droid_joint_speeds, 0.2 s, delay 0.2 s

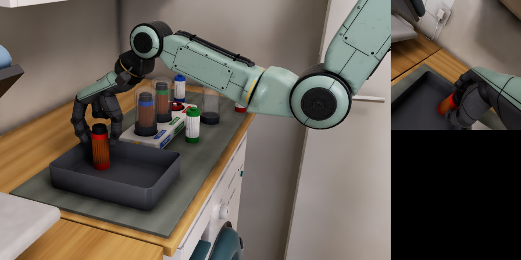R joints -19 16 91 1 -69 -1, 648 217 90, 0 0 -100, 94 34 0, 48, tips 19 22 149, 31 90 150, 8 90 150, -13 48 79. Torso joints 825. Camera -35 692 474, 59 -70 -41, -75 -66 4

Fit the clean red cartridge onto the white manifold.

[0.02, 0.10, 0.44, -0.03, -0.54, 0.05, 0.58, 0.000, 0.000, 0.000, 0.000, 0.000, 0.000, 0.000, 0.000, 0.000, 0.000, 0.000, 0.000, 0.000]
